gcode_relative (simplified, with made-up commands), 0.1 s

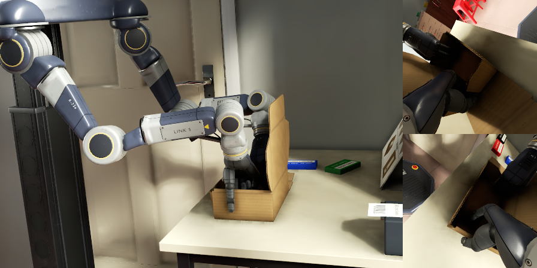R 509 2 33, 6 -32 -95, -18 93 -32, 28, tips 15 25 126, 22 69 127, 4 68 126, -10 40 67, -21 39 60. L 503 219 22, 25 15 -95, -6 99 15, 0, tips 17 -40 124, 21 -54 127, 3 -50 122, -10 -41 65, -22 -39 60. Base. Camera 1125 -1115 498, -52 83 -21, 85 51 -7

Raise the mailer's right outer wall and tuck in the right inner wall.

T1 G91 G1 X0.2 Y-0.1 Z-1.1 A0.0 B0.0 C0.0 S12.7
T2 G91 G1 X0.0 Y0.0 Z0.0 A0.0 B0.0 C0.0 S0.2
